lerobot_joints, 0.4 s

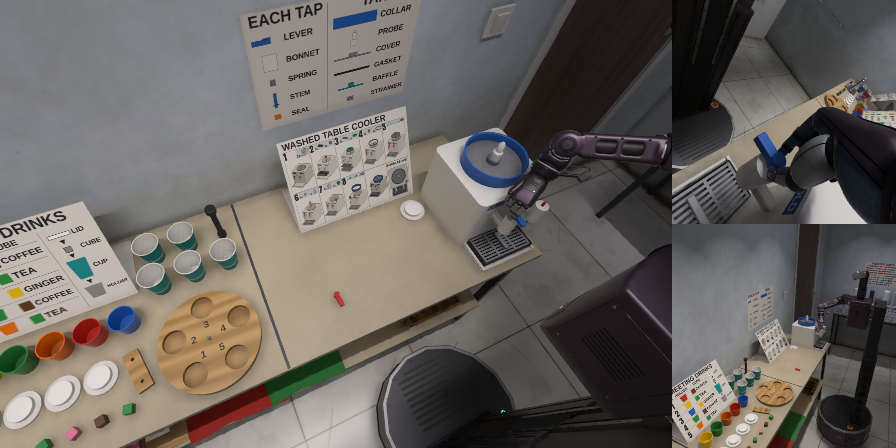R joints 72 65 -94 105 117 -64 -83, 374 -201 225, -1 0 -100, -34 94 1, 5, tips 13 27 104, 13 51 105, 6 38 52, -9 36 47, -18 35 43. Torso joints 782. Base. Camera 112 465 988, 47 -24 -85, -42 -91 2
{"j1.pos": 72.4, "j2.pos": 65.4, "j3.pos": -93.6, "j4.pos": 105.1, "j5.pos": 116.5, "j6.pos": -63.9, "j7.pos": -82.8, "grip.pos": 6, "thumb_x.pos": 12.7, "thumb_y.pos": 27.0, "thumb_z.pos": 104.5, "index_x.pos": 12.9, "index_y.pos": 50.9, "index_z.pos": 105.5, "middle_x.pos": 5.6, "middle_y.pos": 38.1, "middle_z.pos": 52.3, "ring_x.pos": -8.8, "ring_y.pos": 35.5, "ring_z.pos": 47.1, "little_x.pos": -18.3, "little_y.pos": 35.0, "little_z.pos": 42.8, "t1.pos": 781.8, "forward.pos": 0.0, "left.pos": 0.0, "turn_left.pos": 0.0}

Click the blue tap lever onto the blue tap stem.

{"j1.pos": 71.7, "j2.pos": 65.2, "j3.pos": -93.8, "j4.pos": 104.6, "j5.pos": 116.3, "j6.pos": -63.5, "j7.pos": -83.3, "grip.pos": 0, "thumb_x.pos": 15.4, "thumb_y.pos": 41.0, "thumb_z.pos": 99.5, "index_x.pos": 14.9, "index_y.pos": 37.0, "index_z.pos": 100.6, "middle_x.pos": 5.6, "middle_y.pos": 38.1, "middle_z.pos": 52.2, "ring_x.pos": -9.0, "ring_y.pos": 35.5, "ring_z.pos": 47.0, "little_x.pos": -17.9, "little_y.pos": 35.0, "little_z.pos": 42.8, "t1.pos": 781.8, "forward.pos": 0.0, "left.pos": 0.1, "turn_left.pos": 0.0}
